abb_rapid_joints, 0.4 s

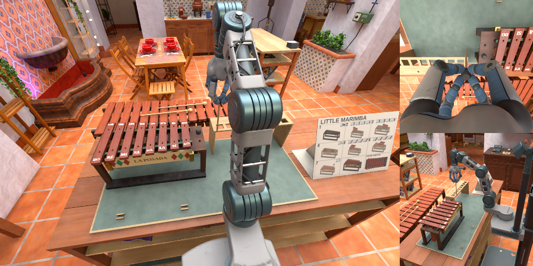R joints 3 -5 11 58 -1 111 -42, 564 -1 387, 1 -1 -100, 71 71 0, 17, tips 0 -19 157, 18 0 156, 0 17 157, -18 0 157. Torso joints 585. Base. Head -8 43. Camera 22 151 723, 73 -10 -68, -14 -99 0
MoveAbsJ [3.4,-5.0,10.5,57.7,-1.2,111.2,-42.1], vmax, fine, tool0;
g_MoveTo 17.2;
Set_thumb [0.0,-18.7,156.8];
Set_index [18.0,0.0,156.4];
Set_middle [0.0,17.5,157.4];
Set_ring [-18.4,0.0,156.8];
Set_torso [585.4];
Set_base [0.0,0.0,0.0];
Set_head [-7.9,42.9];

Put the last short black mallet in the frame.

MoveAbsJ [-3.7,-7.8,4.7,66.3,0.1,109.2,-33.4], vmax, fine, tool0;
g_MoveTo 2.5;
Set_thumb [0.0,0.0,146.6];
Set_index [-8.7,0.0,139.4];
Set_middle [0.0,-12.4,138.8];
Set_ring [9.3,0.0,139.7];
Set_base [0.1,0.0,0.0];
